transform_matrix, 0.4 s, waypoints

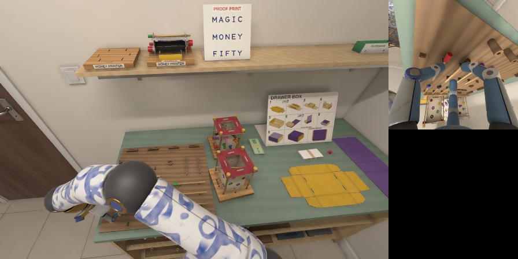R 323 443 862, 30 -35 -89, 95 6 29, 36, tips 0 -26 147, 22 13 147, -23 13 147. Base. Head -2 43. Camera 23 149 1564, 73 -2 -68, -3 -100 0
matrix: 0.050 0.954 0.295 0.323 0.936 0.058 -0.347 0.443 -0.348 0.294 -0.890 0.862; gripper: 0.036; thumb: 0.000 -0.026 0.147; index: 0.022 0.013 0.147; middle: -0.023 0.013 0.147
base: 0.000 0.000 0.000
head: -0.029 0.753

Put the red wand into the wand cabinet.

matrix: 0.045 0.955 0.294 0.323 0.938 0.061 -0.342 0.442 -0.345 0.291 -0.892 0.828; index: 0.022 0.013 0.146; middle: -0.023 0.013 0.146
head: -0.030 0.753
